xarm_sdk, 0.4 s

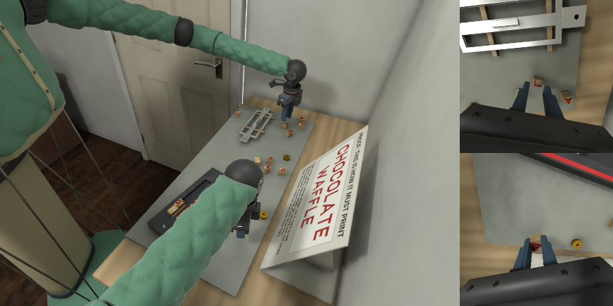R 714 -163 78, 1 0 -100, 11 99 0, 19. L 905 404 72, 0 0 -100, 68 73 0, 28. Base. Camera 697 -542 709, -3 74 -67, 100 5 1
right.set_servo_cartesian([713.6, -162.6, 78.0, -179.8, 0.4, 174.0])
right.set_gripper_position(146)
left.set_servo_cartesian([905.0, 403.8, 72.0, 179.9, -0.1, 137.1])
left.set_gripper_position(216)
base.move(0.0, 0.0, 0.0)

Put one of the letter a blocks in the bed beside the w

right.set_servo_cartesian([664.7, -127.4, 90.9, -180.0, 2.5, 141.2])
right.set_gripper_position(100)
left.set_servo_cartesian([905.1, 404.0, 71.7, 179.9, -0.1, 137.1])
base.move(0.0, -0.1, 0.0)
